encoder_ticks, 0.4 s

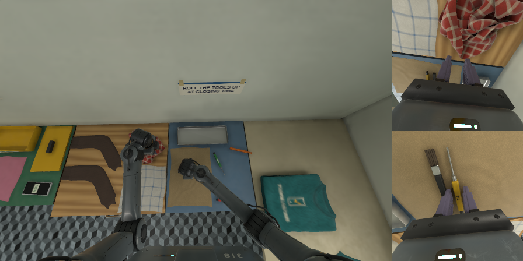R joints 3 1 -48 79 -19 -80 -24, 299 43 18, 0 0 -100, -100 -1 0, 27. L joints -2 -4 7 99 -30 -97 -68, 412 237 115, 0 0 -100, 100 0 0, 30. Torso joints 612. Base. Head 0 69. Camera 216 0 919, 36 0 -93, 0 -100 0
2088,2059,1500,2946,1836,1138,1774,27,2023,2007,2132,3172,1708,944,1276,30,612,0,0,2048,2049,2830

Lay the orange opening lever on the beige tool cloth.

2075,2065,1523,2981,1821,1113,1767,18,2023,2007,2131,3171,1708,944,1276,30,612,0,0,2048,2050,2830
